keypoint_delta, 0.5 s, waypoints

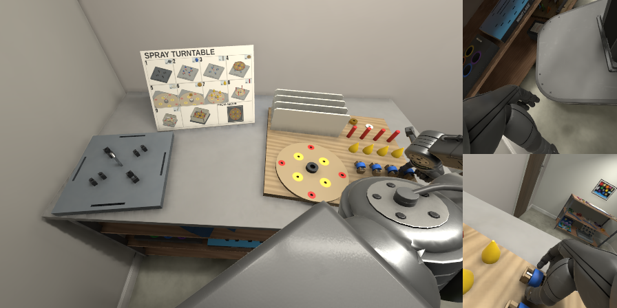R 591 512 329, 5 97 26, 99 0 -17, 21, tips 13 16 104, 13 63 105, 5 37 62, -8 34 55, -18 33 50. L -251 943 -163, -14 89 -44, -27 -47 -84, 81, tips 13 10 103, 18 -89 104, 3 -90 105, -11 -90 102, -24 -88 86. Base. Head -32 52. Camera 1375, 0 79 62, 100 0 0

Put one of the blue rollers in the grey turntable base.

R500501500507500498492500501t500506500i500496500m500500501r500500500l501500500 L500500500 B500500500
